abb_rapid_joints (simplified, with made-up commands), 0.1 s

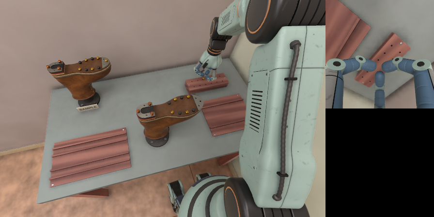R joints 16 35 91 4 48 -28, 507 -143 148, -1 2 -100, 99 15 -1, 11, tips 0 -15 131, 11 6 130, -11 6 130. Torso joints 270. Base. Head -14 60. Camera 38 194 747, 49 -12 -86, -24 -97 0
MoveAbsJ [15.8,34.6,91.1,4.4,47.6,-27.6], v10, fine, tool0;
g_MoveTo 11.1;
Set_thumb [0.0,-15.3,130.9];
Set_index [11.0,6.3,130.3];
Set_middle [-11.0,6.3,130.0];
Set_torso [269.8];
Set_base [0.0,0.0,0.0];
Set_head [-14.1,59.8];

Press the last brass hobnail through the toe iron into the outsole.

MoveAbsJ [16.7,42.3,81.7,3.9,48.7,-24.3], v400, fine, tool0;
g_MoveTo 18.0;
Set_thumb [0.0,-17.2,132.5];
Set_index [14.7,8.1,132.7];
Set_middle [-15.0,8.7,132.3];
Set_base [-0.2,0.1,0.0];
